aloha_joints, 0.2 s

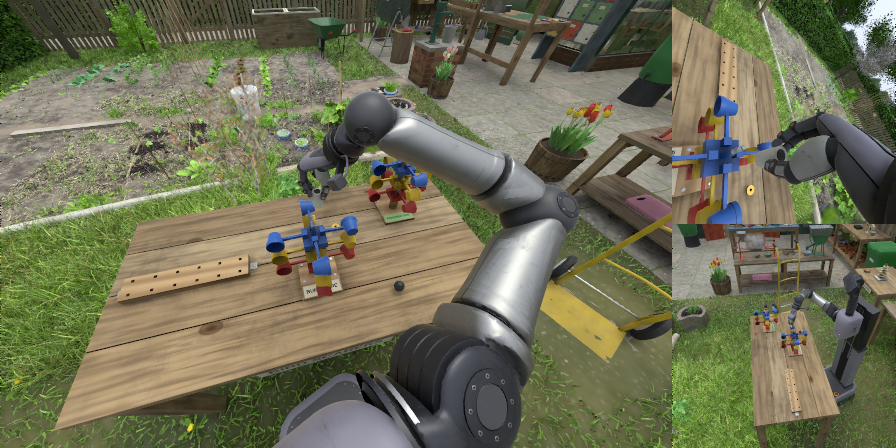R joints 121 78 87 121 -84 -75 19, 437 -203 324, 2 -3 -100, 90 44 0, 15, tips 12 25 105, 20 51 105, 5 54 105, -8 36 47. Torso joints 757. Base. Head -33 50. Camera 115 -44 646, 54 -35 -77, -54 -84 0
[2.117, 1.366, 1.510, 2.109, -1.461, -1.309, 0.329, 0.19, 0.012, 0.025, 0.105, 0.020, 0.051, 0.105, 0.005, 0.054, 0.105, -0.008, 0.036, 0.047, 0.757, 0.000, 0.000, 0.000, -0.576, 0.871]

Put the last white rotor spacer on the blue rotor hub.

[2.124, 1.352, 1.510, 2.153, -1.473, -1.312, 0.376, 0.00, 0.012, 0.038, 0.101, 0.019, 0.046, 0.103, 0.005, 0.046, 0.102, -0.008, 0.036, 0.047, 0.757, 0.000, 0.000, 0.000, -0.573, 0.871]
